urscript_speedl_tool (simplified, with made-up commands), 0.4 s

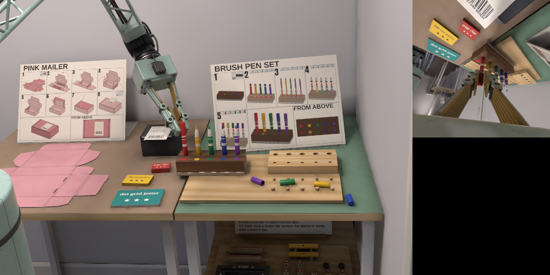R -133 593 1562, 36 66 -66, 88 1 48, 15. Base. Camera 1519, -3 38 93, 100 9 0

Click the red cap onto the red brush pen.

speedl(in_tool([0.013, 0.000, 0.012, 0.00, 0.00, 0.00]), a=5)
rq_move(254)
set_base([0.000, 0.000, 0.000])
